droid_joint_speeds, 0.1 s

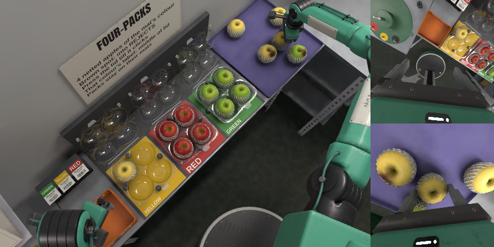R joints 41 100 -74 67 111 -58 -59, 315 -877 54, 7 -6 -100, 38 -92 8, 75. L joints 113 25 -87 88 -69 103 -113, 575 73 406, 0 0 -100, 0 -100 0, 110. Torso joints 676. Base. Camera 380 -12 1193, 13 -29 -95, -92 -40 0

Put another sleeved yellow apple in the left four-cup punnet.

[0.00, 0.00, 0.00, 0.00, 0.00, 0.00, 0.00, 0.35, 0.00, 0.00, 0.00, 0.00, 0.00, 0.00, 0.00, 0.00, 0.000, 0.000, 0.000, 0.00]
